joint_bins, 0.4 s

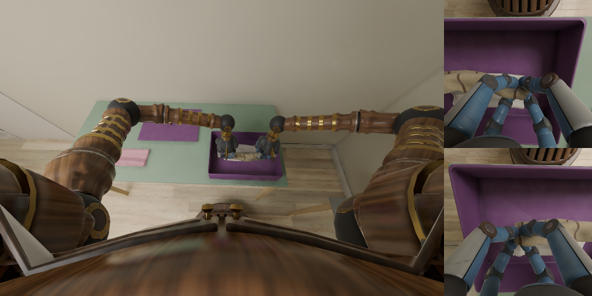R joints 55 80 -127 113 72 -62 21, 491 -258 936, -13 4 -99, 72 69 -7, 4, tips 0 -10 175, 16 0 174, 0 14 173, -8 1 174. L joints 23 68 -113 101 71 -72 37, 498 -33 936, -13 -4 -99, -68 73 7, 7, tips 0 14 177, 12 1 177, -1 -13 177, -12 1 177. Torso joints 560. Base. Head 0 62. Camera 102 -2 1785, 46 0 -89, 0 -100 0

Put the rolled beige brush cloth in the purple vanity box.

127 122 121 119 123 134 125 0 128 128 128 128 128 128 128 128 128 128 128 128 124 123 122 118 125 135 126 1 128 128 128 128 128 128 128 128 128 128 128 128 128 128 128 128 128 128
